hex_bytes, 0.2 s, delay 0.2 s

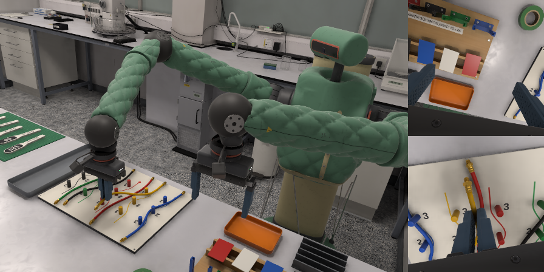R -239 592 772, 1 100 0, -91 1 42, 6. L 72 438 574, 0 100 0, -90 0 44, 110. Camera 653, 4 44 90, 100 -8 0

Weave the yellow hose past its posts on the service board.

8296AA84F8027F494AFFF7FD8037FA800800802000
